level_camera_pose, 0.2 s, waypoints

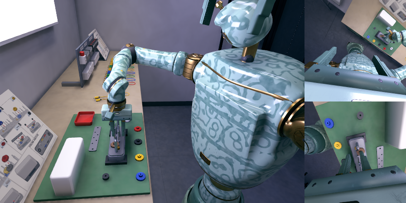R -119 488 617, 0 100 -1, -99 -1 -10, 28. L 142 36 383, -15 99 -7, -44 0 90, 110. Base. Camera 631, 2 48 88, 100 -4 0
R470622404500600499401499490028 L535509346485599493456500590110 B500500500

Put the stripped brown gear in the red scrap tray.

R466627409499600500401499489028
